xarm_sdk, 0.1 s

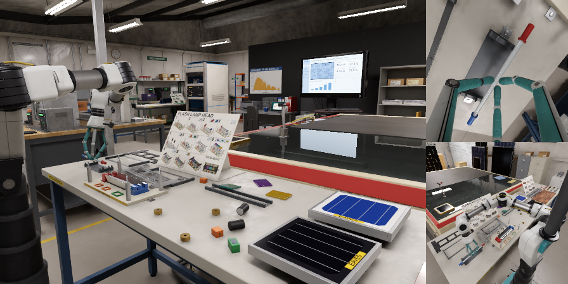R 347 272 58, -19 -3 -98, -97 -16 20, 10, tips 0 -13 199, 8 6 198, -10 6 198. Base. Camera -7 -1174 374, 59 79 -18, 80 -60 -2
arm.set_servo_cartesian([347.1, 271.6, 57.6, 168.7, -0.1, -80.6])
arm.set_gripper_position(50)
arm.move_thumb(0.0, -12.9, 199.5)
arm.move_index(7.9, 6.4, 198.4)
arm.move_middle(-9.8, 6.4, 198.3)
base.move(0.0, 0.0, 0.0)

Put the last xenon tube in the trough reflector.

arm.set_servo_cartesian([347.0, 271.6, 105.7, 168.6, -0.1, -80.6])
arm.set_gripper_position(0)
arm.move_thumb(0.0, -9.7, 198.2)
arm.move_index(6.5, 4.3, 197.5)
arm.move_middle(-8.1, 4.2, 197.6)
